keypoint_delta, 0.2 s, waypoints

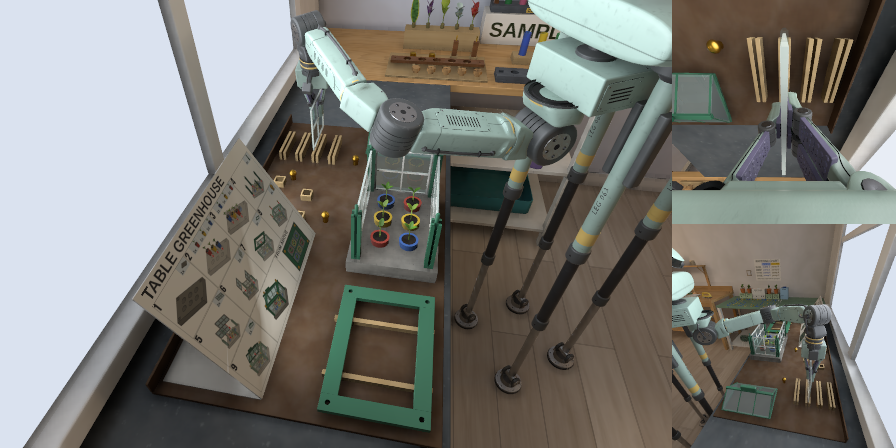R -68 603 1105, 3 98 17, -98 0 19, 3. Base. Camera 750, -2 69 72, 100 2 0

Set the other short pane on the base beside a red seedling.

R500466500496499501505499500 B500500500
